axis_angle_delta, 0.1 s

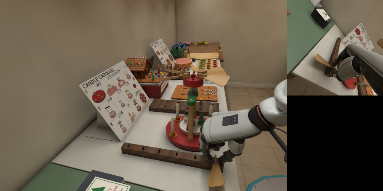R 570 79 54, -4 -26 -96, 91 -40 7, 5, tips 20 47 177, 22 85 178, 9 62 105, -14 57 93, -30 56 84. Base. Camera 767 499 485, 3 -91 -41, -100 1 -10

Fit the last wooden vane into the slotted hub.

position: 0.0 -0.1 -0.2; rotation: -0.42 -0.84 -0.33 0.1; gripper: 0.0; thumb: 0.1 0.5 0.0; index: 0.0 -0.4 0.0; middle: 0.0 0.0 0.0; ring: 0.0 0.0 0.0; little: 0.0 0.0 -0.1
